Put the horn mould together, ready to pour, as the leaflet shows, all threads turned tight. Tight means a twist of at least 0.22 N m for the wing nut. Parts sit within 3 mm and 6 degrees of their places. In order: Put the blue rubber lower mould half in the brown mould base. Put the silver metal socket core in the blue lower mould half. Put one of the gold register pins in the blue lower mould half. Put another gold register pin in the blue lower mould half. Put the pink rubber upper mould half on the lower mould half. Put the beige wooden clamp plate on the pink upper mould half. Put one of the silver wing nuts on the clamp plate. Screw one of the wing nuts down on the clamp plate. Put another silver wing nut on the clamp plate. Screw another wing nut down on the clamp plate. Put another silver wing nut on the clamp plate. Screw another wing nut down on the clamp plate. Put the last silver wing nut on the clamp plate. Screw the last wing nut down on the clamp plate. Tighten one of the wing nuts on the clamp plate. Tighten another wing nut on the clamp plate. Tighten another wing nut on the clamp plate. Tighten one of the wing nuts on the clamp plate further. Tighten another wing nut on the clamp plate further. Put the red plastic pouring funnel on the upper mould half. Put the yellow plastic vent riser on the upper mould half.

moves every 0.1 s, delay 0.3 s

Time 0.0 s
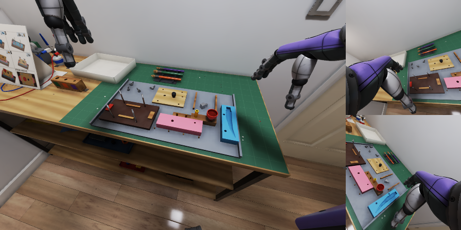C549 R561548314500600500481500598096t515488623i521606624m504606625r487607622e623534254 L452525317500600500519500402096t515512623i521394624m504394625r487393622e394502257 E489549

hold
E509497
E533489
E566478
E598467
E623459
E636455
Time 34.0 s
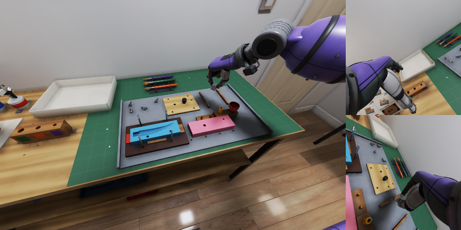C548 R543573358511598519424496565005t515533624i516561625m506545563r490542556e610526283 L391525300500600500524500403096t515512623i521394624m504394625r487393622e377518217 E486548

R454501473500511500500
R454500473500511501500
R455500473499510501500
R456500474499510500500
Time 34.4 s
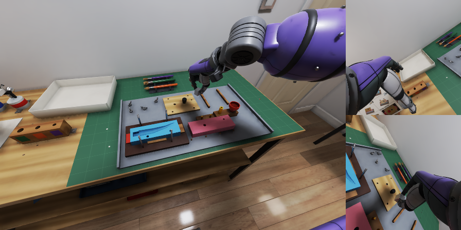C548 R521571345514598516437496577005t515533624i516561625m506545563r490542556e603522291 L391525300500600500524500403096t515512623i521394624m504394625r487393622e377518217 E486548

R455500474500510500500e447491527
R455501473500510500500e442490523
R455500473500510500500e439492519
R456500474499510500500e438495514
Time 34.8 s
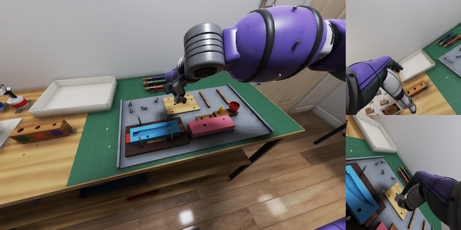C548 R501570333516598514449496586005t515533624i516561625m506545563r490542556e585520304 L391525300500600500524500403096t515512623i521394624m504394625r487393622e377518217 E486548

R456502474499510500500e437498508
R457506474500510500500e437503503
R462519478500509500500e446510500
R471531483500507500500
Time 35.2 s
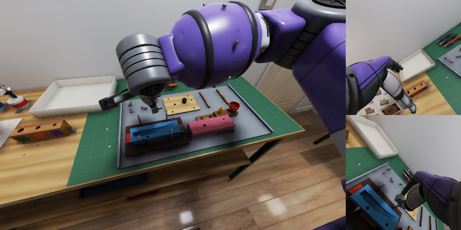C548 R484571323518598511462496592005t515533624i516561625m506545563r490542556e559517312 L391525300500600500524500403096t515512623i521394624m504394625r487393622e377518217 E486548

R483533489
R493527496500501501500
R499517499
hold
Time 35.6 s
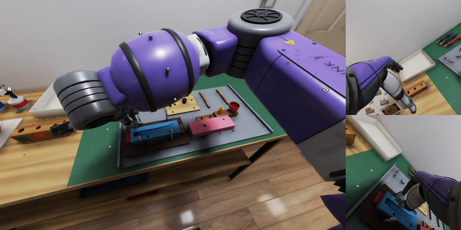C548 R467581312520598508475497597005t515533624i516561625m506545563r490542556e535521312 L391526300500600500524500403096t515512623i521394624m504394625r487393622e377518217 E486548

hold
hold
R500501500501501501500
R500503500501501502500
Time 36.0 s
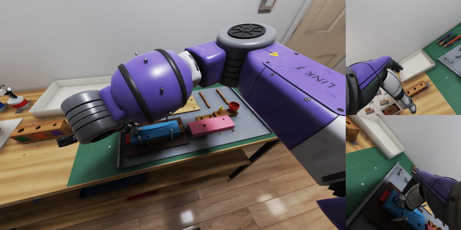C548 R466586312519598508476497597005t515533624i516561625m506545563r490542556e532526312 L391525300500600500524500403096t515512623i521394624m504394625r487393622e377518217 E486548

R500504499
R500504500
R500505500t502511497r500501500
R500505500
R500503500
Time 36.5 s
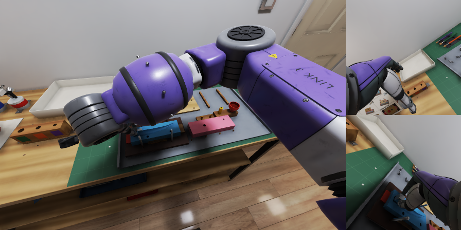C548 R466587312518598509476495597005t515533624i516561625m506545563r490542556e532527312 L391526300500600500524500403096t515512623i521394624m504394625r487393622e377518217 E486548

R500502500
hold
R500501500
R500501500
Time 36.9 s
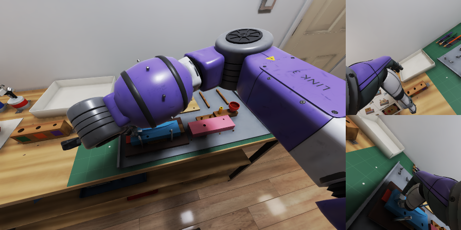C548 R466589312518598509476495597005t515533624i516561625m506545563r490543556e532528312 L391525300500600500524500403096t515512623i521394624m504394625r487393622e377518217 E486548

R500504500
R499507500
R499507500
hold
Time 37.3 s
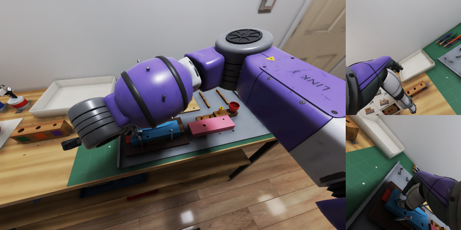C548 R466589312518598509476495597005t515533624i516561625m506545563r490543556e532529312 L391525300500600500524500403096t515512623i521394624m504394625r487393622e377518217 E486548

hold
hold
Rt502506498i501494498
Rt500499500i500499500
